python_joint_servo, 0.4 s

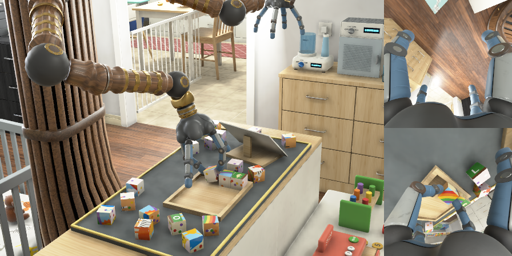R joints 62 74 -119 118 39 -66 78, 622 -263 65, 37 -1 -93, 92 -9 37, 39, tips 0 -29 179, 132 0 168, 0 30 179, -138 0 165. L joints 14 65 60 81 -58 -113 9, 574 755 289, 0 0 -100, 0 -100 0, 195, tips 0 110 179, 110 0 179, 0 -110 179, -110 0 179. Torso joints 468. Base. Camera 1180 -1656 801, -38 85 -37, 92 39 -4
right.servo_j([1.080, 1.294, -2.075, 2.065, 0.682, -1.156, 1.358])
right.gripper.move(0.039)
right.move_thumb(0.000, -0.029, 0.179)
right.move_index(0.132, 0.000, 0.168)
right.move_middle(0.000, 0.030, 0.179)
right.move_ring(-0.138, 0.000, 0.165)
left.servo_j([0.242, 1.137, 1.041, 1.408, -1.010, -1.964, 0.155])
left.gripper.move(0.195)
left.move_thumb(0.000, 0.110, 0.179)
left.move_index(0.110, 0.000, 0.179)
left.move_middle(0.000, -0.110, 0.179)
left.move_ring(-0.110, 0.000, 0.179)
torso.move(0.468)
base.move(0.000, 0.000, 0.000)

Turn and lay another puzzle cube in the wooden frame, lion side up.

right.servo_j([1.066, 1.294, -2.059, 2.035, 0.702, -1.145, 1.338])
right.gripper.move(0.048)
right.move_thumb(0.000, -0.034, 0.179)
right.move_middle(0.000, 0.034, 0.179)
